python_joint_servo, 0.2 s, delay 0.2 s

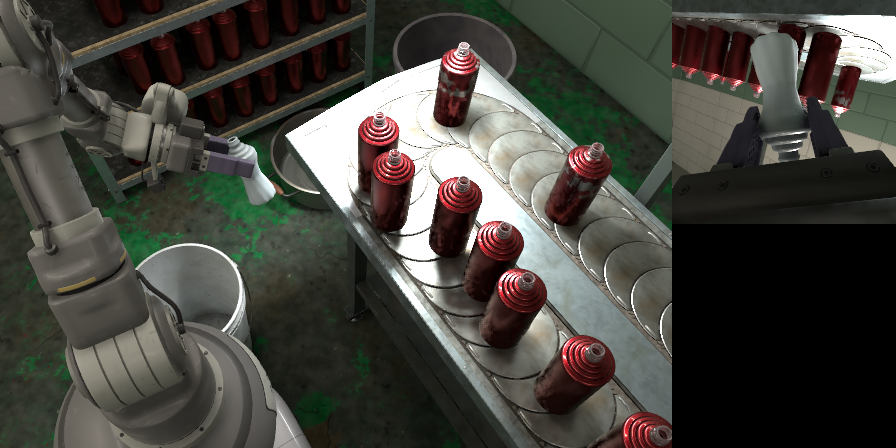R joints -84 35 -10 126 -64 70 131, 302 271 945, 80 -47 -38, 31 86 -41, 48. Torso joints 68. Camera 119 -348 1717, 27 47 -84, 85 -52 -2
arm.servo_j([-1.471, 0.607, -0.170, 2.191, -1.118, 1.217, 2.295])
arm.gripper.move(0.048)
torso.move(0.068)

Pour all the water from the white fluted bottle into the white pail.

arm.servo_j([-1.635, 0.843, -0.053, 2.156, -1.210, 1.217, 2.325])
arm.gripper.move(0.038)
